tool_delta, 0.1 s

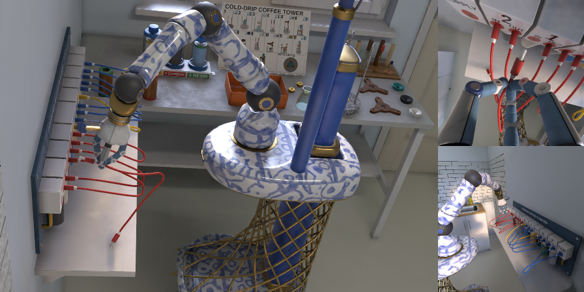R -172 1017 1241, -23 97 -2, 10 5 99, 1, tips 0 -14 145, 6 3 142, -5 3 142. Base. Camera 1253, 9 59 80, 99 -14 0

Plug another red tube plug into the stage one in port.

R504523536500500500499t500516491i487492490m513492490 B500500500
